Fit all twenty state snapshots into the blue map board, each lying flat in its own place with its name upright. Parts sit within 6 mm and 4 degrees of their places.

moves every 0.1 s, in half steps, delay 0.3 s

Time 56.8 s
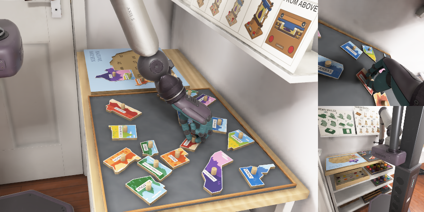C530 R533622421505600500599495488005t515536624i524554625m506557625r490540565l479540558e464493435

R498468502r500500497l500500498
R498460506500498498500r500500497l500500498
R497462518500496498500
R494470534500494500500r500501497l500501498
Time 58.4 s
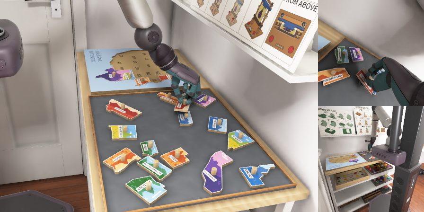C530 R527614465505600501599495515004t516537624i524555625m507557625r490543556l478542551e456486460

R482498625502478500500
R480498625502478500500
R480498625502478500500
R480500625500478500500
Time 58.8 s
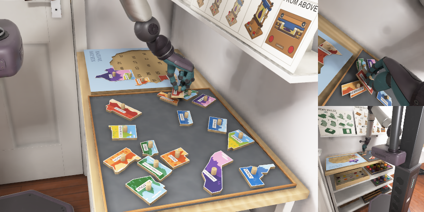C530 R525614487505600501596495529004t516537624i524555625m507557625r490543556l478542551e453487470

R484498621500478500500
R484498613500480500500
R485498603500480500500
R485498593502482500500
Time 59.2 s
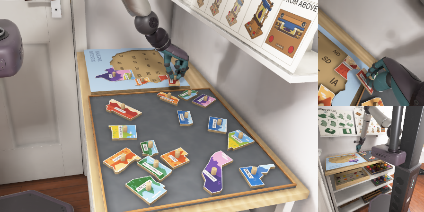C530 R521614510504600502591495541004t516537624i524555625m507557625r490543556l478542551e450490479

R488498581502484500500
R487500571502488500500
R491504561500490498500
R492508550500492498500
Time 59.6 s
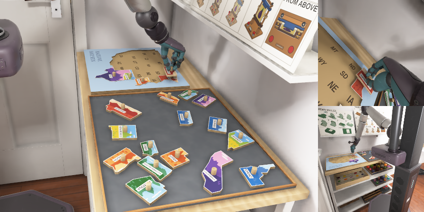C530 R519614528504600502585495552004t516537624i524555625m507557625r490543556l478542551e449493484

R494514538500492500500
R495516526
R497514514502496500500
R498510508
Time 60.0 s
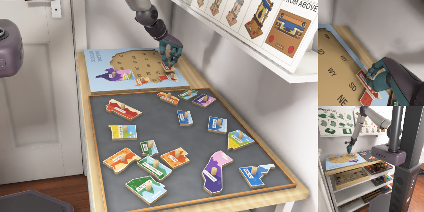C530 R517615539504600502582495557004t516537624i524555625m507557625r490543556l478542551e449497488

R498504502
R498502498500500500500
hold
hold
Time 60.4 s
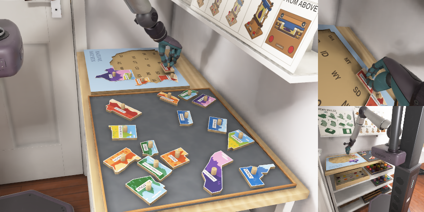C530 R517618542504600503581495559004t516537624i524555625m507557625r490543556l478542551e449499489

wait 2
R500498498
R500500498
R500504496500498498500
R498508496
R498512496
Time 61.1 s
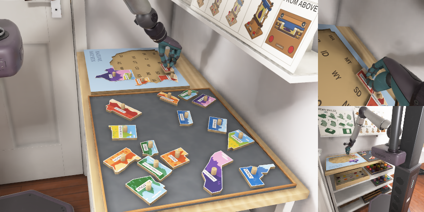C530 R517618542504600503581495559004t516537624i524555625m507557625r490543556l478542551e449499489

R500514496
R504510496
R506506494
R504504496
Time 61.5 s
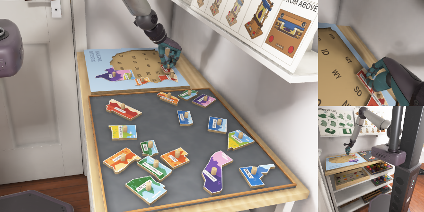C530 R517619542505600503580494560004t516537624i524555625m507557625r490543556l478542551e450500489

R502502496
hold
hold
Rt500504499i499498499m500498499
